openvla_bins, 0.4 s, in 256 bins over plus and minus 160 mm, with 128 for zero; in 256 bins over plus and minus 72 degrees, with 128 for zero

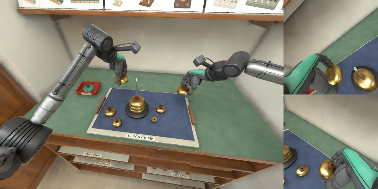R 203 -23 527, -29 72 63, -4 -67 74, 38, tips 15 10 124, 15 82 125, 6 45 63, -10 43 56, -22 42 51. L -94 -79 514, 0 74 68, -12 67 -73, 62, tips 15 -8 125, 24 -85 126, 6 -85 125, -10 -43 56, -22 -42 51. Base. Camera 483, 1 -74 -68

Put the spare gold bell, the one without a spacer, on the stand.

128 128 128 128 128 128 62 128 128 128 128 128 128 128 128 128 128 128 128 128 128 128 147 118 93 128 133 132 126 128 128 128 128 128 128 128 128 128 128 128 128 128 128 128 128 128 128
